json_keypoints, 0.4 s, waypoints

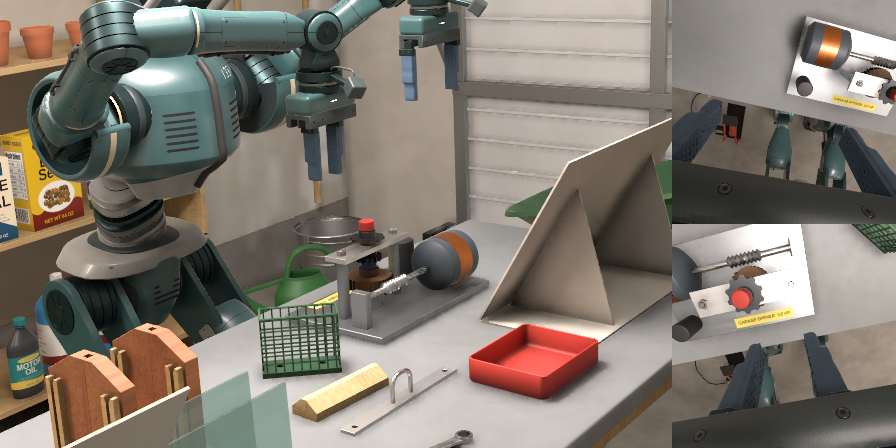R 430 -55 239, 0 0 -100, 0 -100 0, 38. L 450 210 323, 0 0 -100, 0 -100 0, 110. Base. Camera 1488 -1330 625, -61 74 -27, 78 62 -6
{"right": {"points": [429.4, -55.4, 359.2, 429.6, -26.3, 239.2, 429.5, -84.0, 239.1]}, "left": {"points": [449.7, 210.1, 443.1, 449.7, 145.2, 323.0, 449.6, 275.2, 323.1]}, "base": [0.0, 0.0, 0.000]}

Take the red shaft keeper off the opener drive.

{"right": {"points": [453.6, 2.2, 329.3, 454.3, 31.8, 209.4, 454.3, -25.9, 209.1]}, "left": {"points": [449.7, 210.3, 443.0, 449.7, 145.2, 323.0, 449.6, 275.2, 323.0]}, "base": [-0.1, 0.0, 0.000]}
